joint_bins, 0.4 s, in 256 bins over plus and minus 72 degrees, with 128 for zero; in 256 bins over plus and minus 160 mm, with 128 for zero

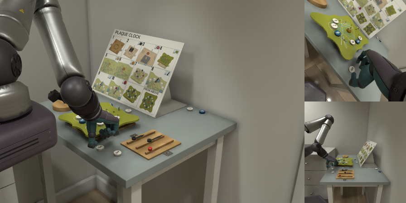R joints -36 64 -46 145 -33 -68 41, 350 -9 22, 0 0 -100, 98 19 0, 20, tips 16 23 106, 17 72 108, 7 44 74, -10 40 66, -21 39 60. Torso joints 712. Base. Camera -263 -646 507, 75 55 -37, 59 -81 2

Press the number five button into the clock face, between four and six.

128 131 130 127 130 127 128 53 128 128 128 128 128 128 128 128 128 128 128 128 128 128 128 128 128 128 128
